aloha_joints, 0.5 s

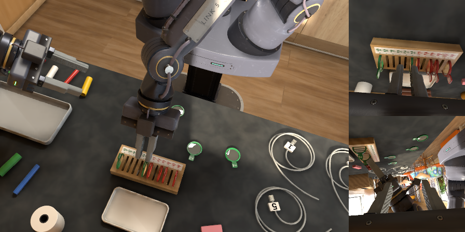R joints 48 58 66 71 -11 91 -88, 493 -200 164, -27 83 -50, -96 -25 10, 50. L joints -44 52 -20 90 -35 29 59, 561 -27 58, 47 2 -88, -3 100 0, 12. Torso joints 469. Camera 815 85 659, -52 -11 -84, -32 94 7
[-0.775, 0.915, -0.349, 1.575, -0.603, 0.511, 1.034, 0.11, 0.844, 1.008, 1.159, 1.243, -0.194, 1.582, -1.543, 0.45, 0.469]

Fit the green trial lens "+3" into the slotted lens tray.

[-0.798, 0.896, -0.358, 1.604, -0.605, 0.511, 1.049, 0.45, 0.844, 1.008, 1.159, 1.243, -0.194, 1.582, -1.543, 0.45, 0.469]
